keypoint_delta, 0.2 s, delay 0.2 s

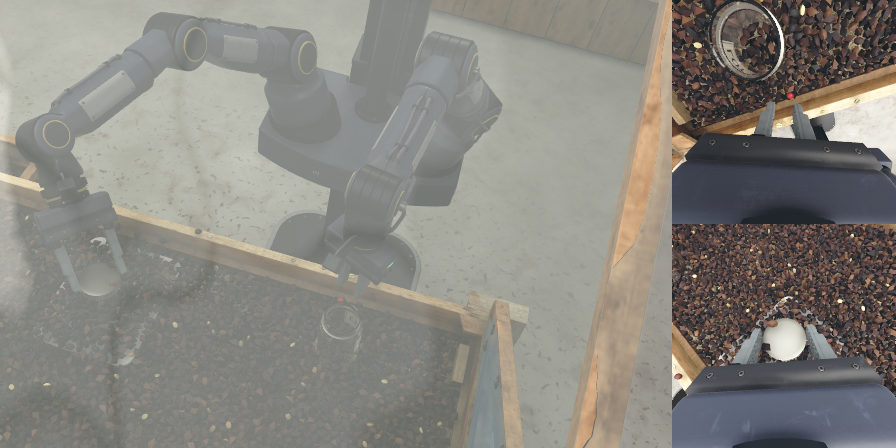R -252 1014 692, 39 69 -61, -84 0 -54, 63. L 152 1035 723, -1 100 -2, -77 0 64, 25. Camera 1113, 9 77 63, 99 -12 0

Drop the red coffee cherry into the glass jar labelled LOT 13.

R500499500490500494510501507 L499506499506500501500501508
